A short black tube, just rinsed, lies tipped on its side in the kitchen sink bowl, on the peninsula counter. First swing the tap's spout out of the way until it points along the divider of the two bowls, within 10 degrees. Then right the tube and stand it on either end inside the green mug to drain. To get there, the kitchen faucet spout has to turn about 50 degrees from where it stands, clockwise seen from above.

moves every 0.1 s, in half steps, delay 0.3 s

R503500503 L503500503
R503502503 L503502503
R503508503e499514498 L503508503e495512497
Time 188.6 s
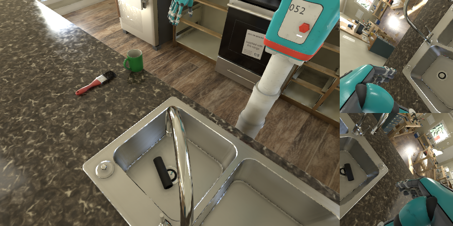C551 R514575412500600500432500427063t510492581i514569582m503570583r492570580l481569568e544542477 L617555311500600500568500573063t510508581i514431582m503430583r492430580l481431568e670548344

R503518503e499522498 L501518502e493524495
R503526503e499532498 L503526500e493534495
R503534503e499540498 L503534500e493540498
R503542503e499548498 L503544503e495550497
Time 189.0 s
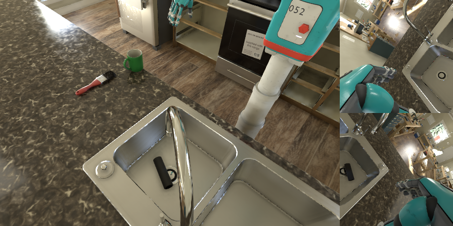C551 R514576413500600500432500427063t510492581i514569582m503570583r492570580l481569568e544542477 L617557311500600500568500573063t510508581i514431582m503430583r492430580l481431568e670548344

R503550503e499552498 L503552503e495556497
R503558503e499552498 L503558503e500556500
R503560503e499550498 L503560503e503552500
R504554505e499550498 L503552503e499550498
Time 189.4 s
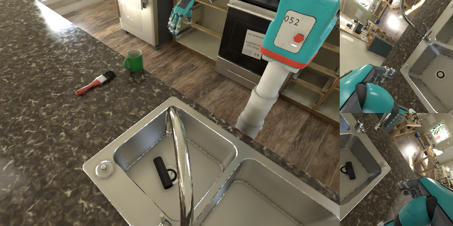C551 R514584412500600500432500427063t510492581i514569582m503570583r492570580l481569568e544549477 L617565311500600500568500573063t510508581i514431582m503430583r492430580l481431568e670556344

R503548503e499550498 L503548503e496550498
R503546503e499550498 L501546502e495550497
R503546503e499548498 L501546502e495550497
R503546503e499548498 L503546503e495550497
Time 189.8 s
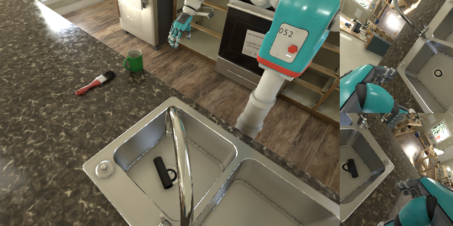C551 R514596413500600500432500427063t510492581i514569582m503570583r492570580l481569568e544559477 L617577311500600500568500573063t510508581i514431582m503430583r492430580l481431568e670567344

R503546503e499548498 L503546503e496550498
R503546503e499548498 L504546502e496550498
R503546503e499548498 L504546502e496550498
R503546503e499548498 L503546503e496550498
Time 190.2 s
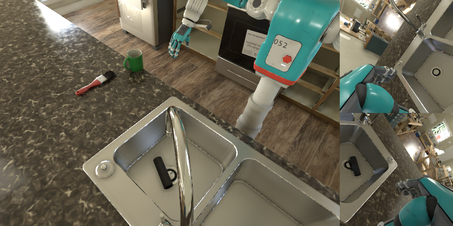C551 R514606412500600500432500427063t510492581i514569582m503570583r492570580l481569568e544568477 L616587311500600500568500573063t510508581i514431582m503430583r492430580l481431568e670577344

R503546503e497546497 L501546502e496548498
R503542503e497542497 L501542502e496544498
R501538502e497538497 L503538503e497540497
R503542503e497542497 L504542502e499544498
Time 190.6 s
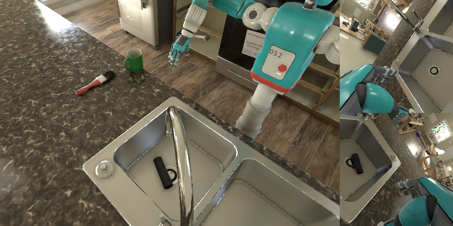C551 R514616413500600500432500427063t510492581i514569582m503570583r492570580l481569568e544577477 L617597311500600500568500573063t510508581i514431582m503430583r492430580l481431568e670587344

R503540503e499542498 L504540502e495546497
R503540503e499542498 L501542502e496544498
R501538502e497540497 L501540502e497542497
R501540502e497542497 L503540503e497544497
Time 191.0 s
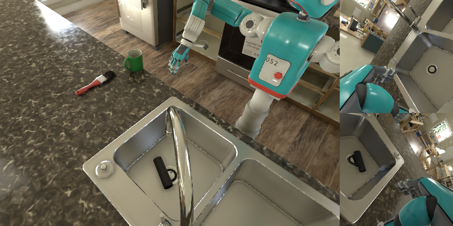C551 R514625413500600500432500427063t510492581i514569582m503570583r492570580l481569568e544585477 L617605310500600500568500573063t510508581i514431582m503430583r492430580l481431568e670596344

R503542503e499542498 L503542503e497546497
R503544503e499542498 L503544503e497546497
R501538504e499542498 L504540502e495548497
R503532503e499538498 L504532502e492546493
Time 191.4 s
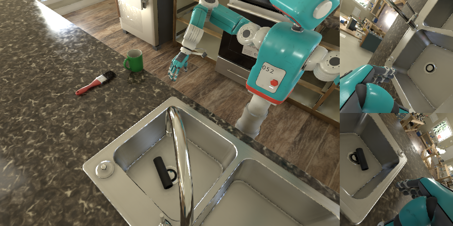C551 R514634412500600500432500427063t510492581i514569582m503570583r492570580l481569568e544593476 L617614311500600500568500573063t510508581i514431582m503430583r492430580l481431568e670605343

R503522503e499532498 L503522503e488538492
R503512503e499520498 L501512502e492524493
Le495510497
hold
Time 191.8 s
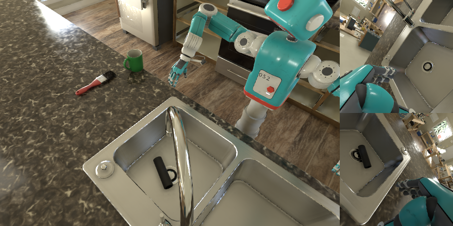C551 R514641413500600500432500427063t510492581i514569582m503570583r492570580l481569568e544601477 L617622311500600500568500573063t510508581i514431582m503430583r492430580l481431568e670614343

hold
hold
R500492490493504498500
R498480476483510495500 L503500503
R495470463475514492500
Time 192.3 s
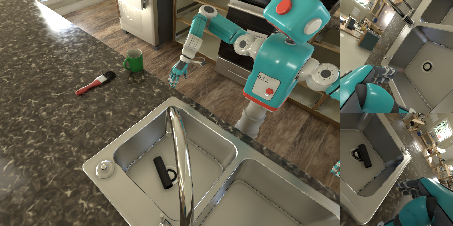C551 R514642413500600500432500427063t510492581i514569582m503570583r492570580l481569568e545603477 L617623311500600500568500573063t510508581i514431582m503430583r492430580l481431568e669617342

R495464455471516490500
R494462451468518490500
R494460448467520488500
R494458445467520488500
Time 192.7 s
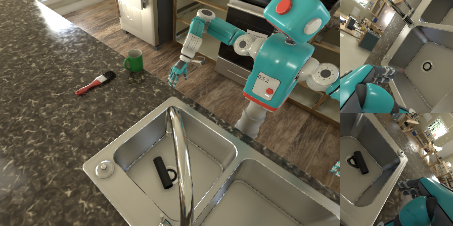C551 R513638407503599490427495431063t510492581i514569582m503570583r492570580l481569568e542608475 L617623311500600500568500573063t510508581i514431582m503430583r492430580l481431568e669617342

R494458445467518488500
R496460447467518488500
R496460447468520490500
R496460447468520490500
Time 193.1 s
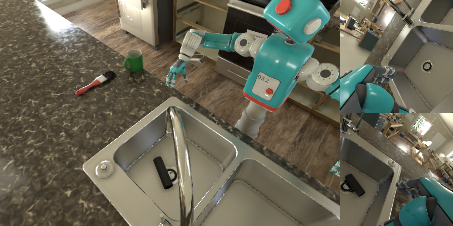C551 R512630396509594467418488444063t510492581i514569582m503570583r492570580l481569568e536623464 L617623311500600500568500573063t510508581i514431582m503430583r492430580l481431568e669617342

R494460445466520489500
R493460444466520489500
R494458438466518489500
R490458428467518488500
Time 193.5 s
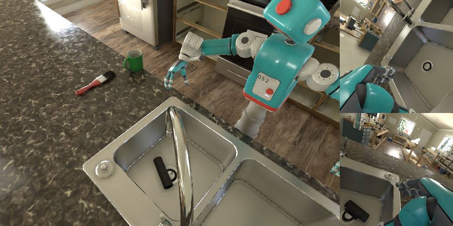C551 R511621383510583445410484459063t510492581i514569582m503570583r492570580l481569568e532628452 L617623311500600500568500573063t510508581i514431582m503430583r492430580l481431568e669617343

R487458420467520488500
R485456412467520488500
R484456407466520489500
R484458407468520490500 L503500503
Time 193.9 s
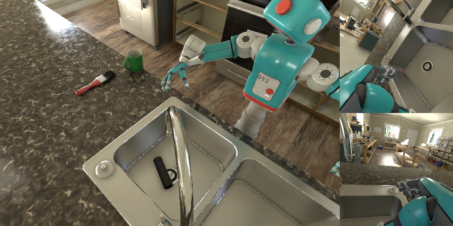C551 R509612369508566425404485476063t510492581i514569582m503570583r492570580l481569568e531629438 L617623311500600500568500573063t510508581i514431582m503430583r492430580l481431568e669617343

R485462409470518491500
R488474412475514492500
R490488418479512494500
R495502430
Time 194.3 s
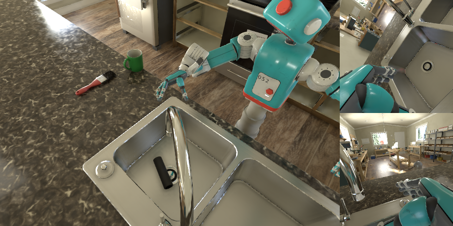C551 R505603349501547412401490493063t510492581i514569582m503570583r492570580l481569568e534625419 L617623310500600500568500573063t510508581i514431582m503430583r492430580l481431568e670617343

R497512446494504499500
R499512464
R501508482
R501504494
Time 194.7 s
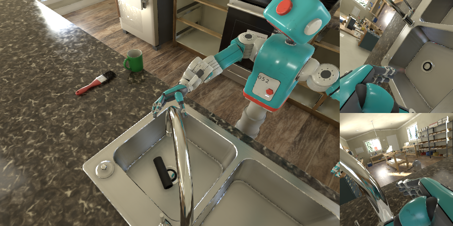C551 R503599330496534406400494502063t510492581i514569582m503570583r492570580l481569568e542618405 L617623310500600500568500573063t510508581i514431582m503430583r492430580l481431568e670616343

hold
hold
hold
hold
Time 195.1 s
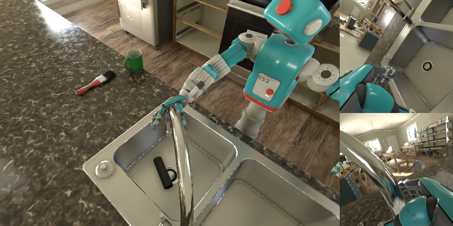C551 R503601324495533406400494503063t510492581i514569582m503570583r492570580l481569568e546614400 L617623310500600500568500573063t510508581i514431582m503430583r492430580l481431568e670617343

R521500506
R542500507500500503500
R559502506500502503500
R568502504501504504500
R577500499501504504500e512522493
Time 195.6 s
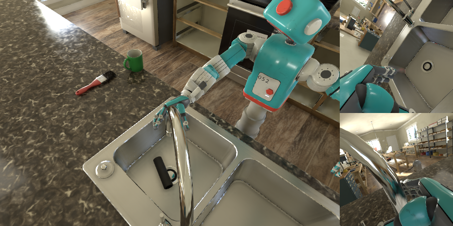C551 R505601324495533406400494503063t510492581i514569582m503570583r492570580l481569568e546615400 L617623310500600500568500573063t510508581i514431582m503430583r492430580l481431568e670617343

R580500494499504506500e516514487
R578500488501504507500
R577500484501504507500e525500480
R575500478502504506500e526486479
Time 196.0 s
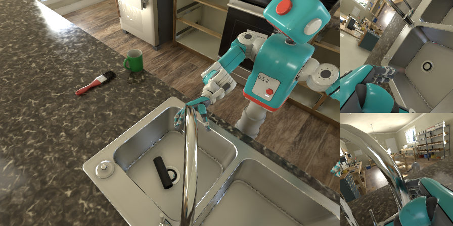C551 R520602324491533406401491506063t510492581i514570582m503570583r492570580l481569568e547622400 L617623310500600500568500573063t510508581i514431582m503430583r492430580l481431568e670616343

R572500475502504506500i500499501e527472476
R570500469499504506500e534466472
R568500466499504506500e543462470
R559500465502504506500e553462470
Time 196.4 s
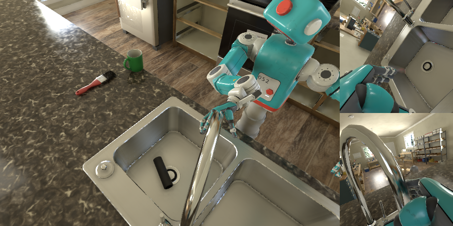C551 R535602319487534407401486509063t510492581i514570582m503570583r492570580l481569568e552622396 L617623310500600500568500573063t510508581i514431582m503430583r492430580l481431568e669617343

R547500469e552466476
R533500481500502503500e542474482
R521498491500502503500
R509498498i501502499
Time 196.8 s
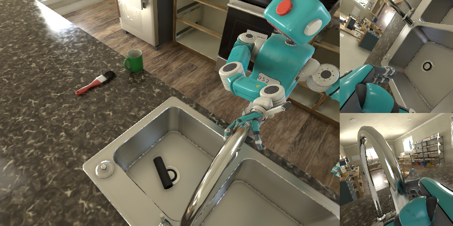C551 R549602311482534408402481512063t510492581i514568583m503570583r492570580l481569568e560615390 L617623310500600500568500573063t510508581i514431582m503430583r492430580l481431568e669617342

Ri501503499
hold
Ri500503499
Ri500501500
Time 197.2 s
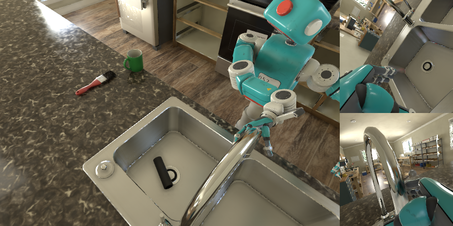C551 R552602308481534408403480513063t510492581i514567583m503570583r492570580l481569568e566611388 L617623310500600500568500573063t510508581i514431582m503430583r492430580l481431568e669617342

hold
hold
R500498510
R500498513
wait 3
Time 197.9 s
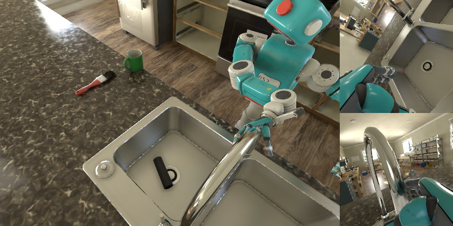C551 R553602308481534408403480513063t510492581i514570582m503570583r492570580l481569568e566611388 L617623310500600500568500573063t510508581i514431582m503430583r492430580l481431568e669617342

R497490525t500505501i499496501m500495500r500495500l500496502e479498509
R494484546i499495501e452496523
R482488561506498501500m500499500r500496500e437490530
R468498562513496500500t500517501i500492501m500497500e437492536
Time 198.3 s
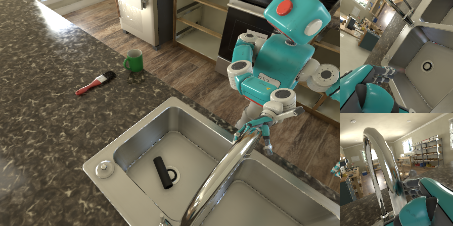C551 R552602309481534408403480513063t510492581i514570582m503570583r492570580l481569568e565611388 L617623310500600500568500573063t510508581i514431582m503430583r492430580l481431568e669617342

R452514555521494501500t500501500i500499500m500499500e442500542
R436526544527492501500t501516500i500492501m500494500e447506543
R422538537531492503500t500492499i500503499m500499500e454512542
R417544534534492504500m500501500e462514539
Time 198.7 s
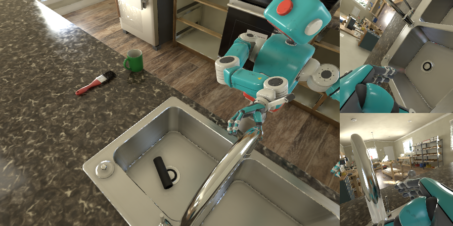C551 R549600319482537409403479510054t510500583i513563583m503566583r492565580l481565570e553610395 L617623310500600500568500573063t510508581i514431582m503430583r492430580l481431568e669617342

R418542533535490502500e469514538
R422538535535490502500t500496499
R429534540535490502500
R434528543535492502500
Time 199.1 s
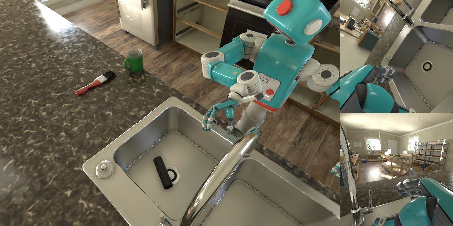C551 R533608327486556418403476500051t510501583i514562583m503563583r492565580l481565570e542612404 L617623310500600500568500573063t510508581i514431582m503430583r492430580l481431568e669617342

R436524544535492502500
R438522545535490502500
R441522545534490501500
R441524545535490502500
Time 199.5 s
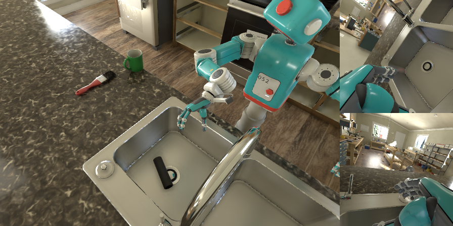C551 R518616334490575434404476487057t510498582i514564583m503564583r492565580l481565570e537613411 L617623310500600500568500573063t510508581i514431582m503430583r492430580l481431568e669617343

R441524545534490504500
R443522544534492504500
R447520540531492503500
R455518534527492501500
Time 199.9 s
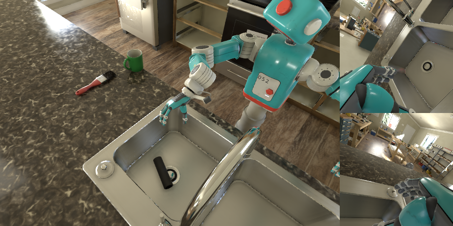C551 R505622343493589455405480474057t510498582i514564583m503564583r492565580l481565570e535611415 L617623310500600500568500573063t510508581i514431582m503430583r492430580l481431568e669617343

R470514527520496502500
R482508519514498501500
hold
R501500507
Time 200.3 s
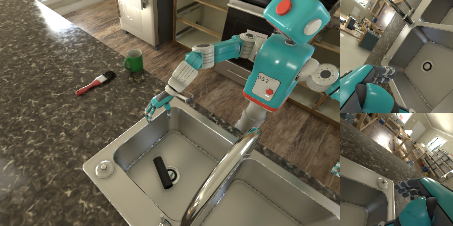C551 R493626351493597475408485465057t510497582i514564583m503564583r492565580l481565570e536610413 L617623310500600500568500573063t510508581i514431582m503430583r492430580l481431568e669617343

hold
hold
hold
hold
R504502505
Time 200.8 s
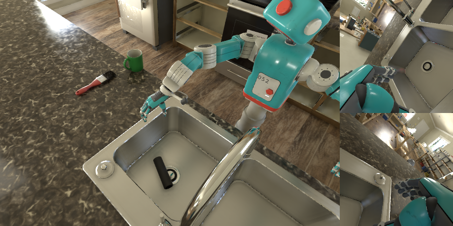C551 R491627353493598481408486463057t510497582i514564583m503564583r492565580l481565570e537609412 L617623310500600500568500573063t510508581i514431582m503430583r492430580l481431568e670617343

hold
R505500506
hold
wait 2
R502502506 L501504504
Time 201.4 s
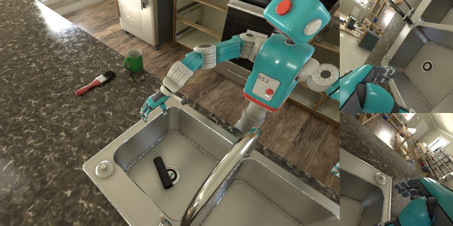C551 R491628353493598481408486463057t510497582i514564583m503564583r492565580l481565570e537609412 L617623310500600500568500573063t510508581i514431582m503430583r492430580l481431568e670617343

R501514504e504516492 L501514504e493518495
R503528503e502538490 L503528503e491534495
R504542505e500556490 L503540503e493548495
R502552506e498564494 L501552504e499548498
R502556506e498564494 L501554504e503544500
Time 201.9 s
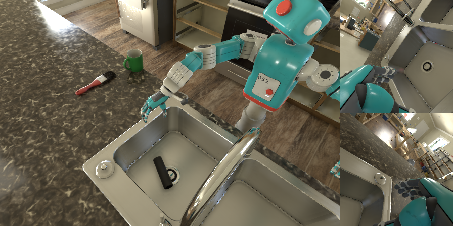C551 R491629353493598481408486463057t510497582i514564583m503564583r492565580l481565570e537610412 L617624310500600500568500573063t510508581i514431582m503430583r492430580l481431568e670617343

R502548506e499556493 L501548504e503538500
R502536506e501544492 L504536505e497536497
R502528506e501536492 L504530505e495536494
R504530505e499536493 L504532505e496536495
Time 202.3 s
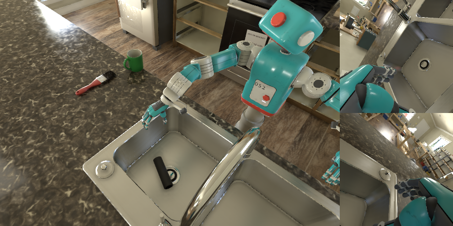C551 R491639353493598481408486463057t510497582i514564583m503564583r492565580l481565570e536623412 L616634310500600500568500573063t510508581i514431582m503430583r492430580l481431568e670626343

R503536503e499542493 L502538506e499536498
R501542504e499550493 L502542506e499540498
R502540506e499550493 L504540505e497542497
R502536506e499544493 L504536505e499534498
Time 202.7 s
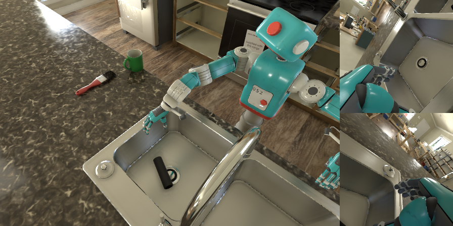C551 R491647353493598481408486463057t510497582i514564583m503564583r492565580l481565570e535632411 L617641310500600500568500573063t510508581i514431582m503430583r492430580l481431568e671633343

R503534503e501542492 L504536505e500530500
R504536505e501546489 L504538505e503528500
R502530506e501544489 L504534505e500530500
R502518506e503534487 L505520506e490544490
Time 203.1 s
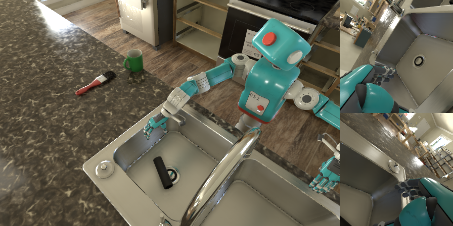C551 R491655353493598481408486463057t510497582i514564583m503564583r492565580l481565570e534643411 L616650310500600500568500573063t510508581i514431582m503430583r492430580l481431568e672640343

Re503518487
Le495516494
hold
hold
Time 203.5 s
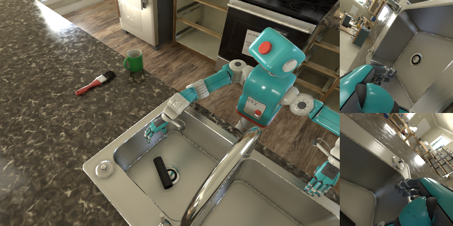C551 R491661353493598481408486463057t510497582i514564583m503564583r492565580l481565570e534652409 L616656310500600500568500573063t510508581i514431582m503430583r492430580l481431568e671646343

R501500504
hold
Re497490503
Re492480512
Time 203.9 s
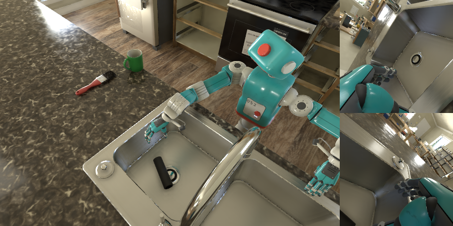C551 R491661353493598481408486463057t510497582i514564583m503564583r492565580l481565570e534653409 L617656310500600500568500573063t510508581i514431582m503430583r492430580l481431568e671647343

Re490472516
Re493470516
Re495472509
R503500503e498470510
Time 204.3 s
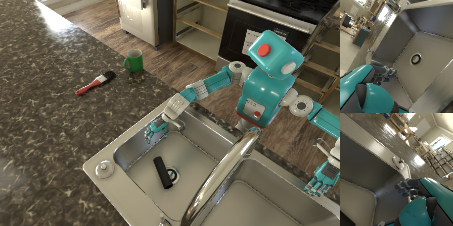C551 R491661353493598481408486463057t510497582i514564583m503564583r492565580l481565570e533651411 L617656310500600500568500573063t510508581i514431582m503430583r492430580l481431568e671648343

Re498468507
Re504468505
Re506468501
Re506468498
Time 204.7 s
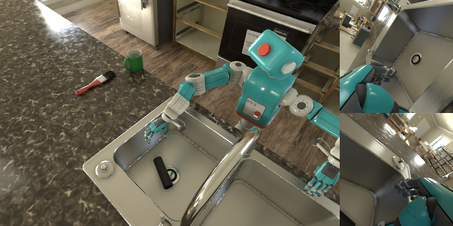C551 R491661353493598481408486463057t510497582i514564583m503564583r492565580l481565570e532645414 L617656310500600500568500573063t510508581i514431582m503430583r492430580l481431568e671648343

Re509470498
Re511468494 Le502500499
Re512474496
Re512476490
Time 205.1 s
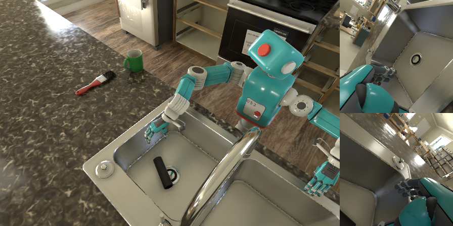C551 R491661353493598481408486463057t510497582i514564583m503564583r492565580l481565570e532638416 L616656310500600500568500573063t510508581i514431582m503430583r492430580l481431568e671648343

Re516474487
Re517474483
Re517480486
R502500506
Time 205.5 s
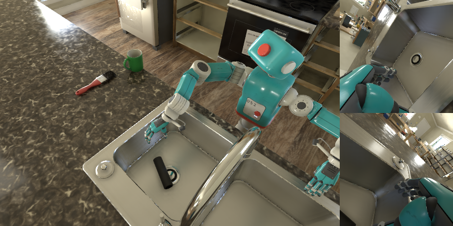C551 R491661353493598481408486463057t510497582i514564583m503564583r492565580l481565570e534631416 L617656310500600500568500573063t510508581i514431582m503430583r492430580l481431568e671647343

hold
hold
R501518504
R501536504e490524498
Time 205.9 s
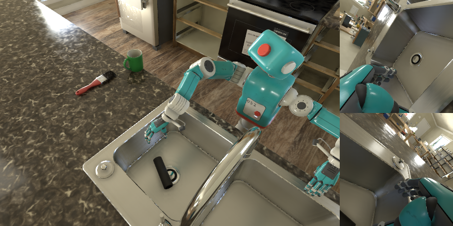C551 R491661353493598481408486463057t510497582i514564583m503564583r492565580l481565570e537626414 L617656310500600500568500573063t510508581i514431582m503430583r492430580l481431568e671647343

R501554504e484536500
R501564504e483544498
R504570505e483550498
R504574505500498500500e486552496
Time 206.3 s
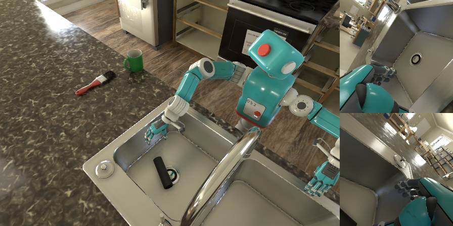C551 R491665353493598481408486463057t510497582i514564583m503564583r492565580l481565570e536628415 L617656310500600500568500573063t510508581i514431582m503430583r492430580l481431568e671647343

R503574503e491552492
R503574503502500499500e499550486
R501574504e502550483
R503574503
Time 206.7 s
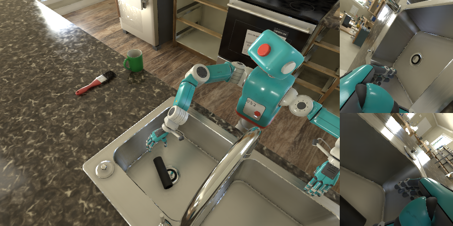C551 R491679353493598481408486462057t510497582i514564583m503564583r492565580l481565570e532637415 L617656310500600500568500573063t510508581i514431582m503430583r492430580l481431568e671648343

R503568503
R503562503499500498500
R502554506
R502546506
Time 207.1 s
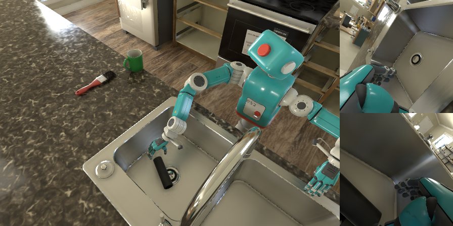C551 R491695353494598482408487462057t510497582i514564583m503564583r492565580l481565570e532646413 L617656310500600500568500573063t510508581i514431582m503430583r492430580l481431568e671648343

R504536505
R504528505
R504518505
R504510505
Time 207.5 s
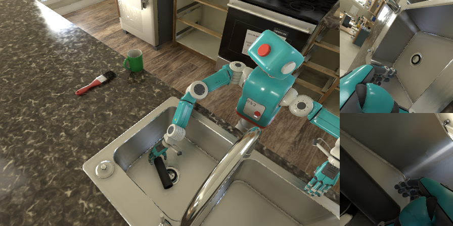C551 R491707353495598482408488462057t510497582i514564583m503564583r492565580l481565570e534654410 L617656310500600500568500573063t510508581i514431582m503430583r492430580l481431568e671648343

R504504505
hold
hold
hold
